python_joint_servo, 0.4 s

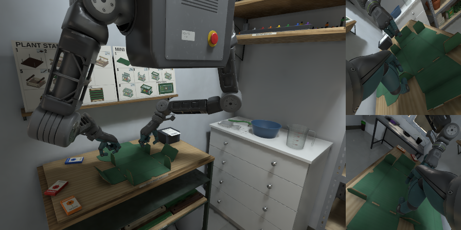R joints -11 21 -29 102 47 -64 -68, 293 -68 988, 0 0 -100, 3 100 0, 29, tips 16 17 107, 16 77 107, 6 44 74, -10 40 66. L joints -2 25 -29 91 58 -59 -81, 363 120 966, 11 -1 -99, 3 100 -1, 11, tips 17 -28 106, 18 -64 107, 6 -43 74, -10 -40 66. Torso joints 697. Base. Camera -505 443 1446, 73 -62 -29, -64 -77 2
right.servo_j([-0.192, 0.361, -0.509, 1.777, 0.813, -1.114, -1.179])
right.gripper.move(0.029)
right.move_thumb(0.016, 0.017, 0.107)
right.move_index(0.016, 0.077, 0.107)
right.move_middle(0.006, 0.044, 0.074)
right.move_ring(-0.010, 0.040, 0.066)
left.servo_j([-0.035, 0.436, -0.514, 1.581, 1.007, -1.025, -1.409])
left.gripper.move(0.011)
left.move_thumb(0.017, -0.028, 0.106)
left.move_index(0.018, -0.064, 0.107)
left.move_middle(0.006, -0.043, 0.074)
left.move_ring(-0.010, -0.040, 0.066)
torso.move(0.697)
base.move(0.000, 0.000, 0.000)

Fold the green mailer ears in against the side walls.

right.servo_j([-0.177, 0.339, -0.528, 1.767, 0.790, -1.117, -1.161])
left.servo_j([0.039, 0.378, -0.543, 1.499, 0.964, -0.991, -1.422])
left.move_index(0.017, -0.066, 0.108)
left.move_middle(0.006, -0.044, 0.074)
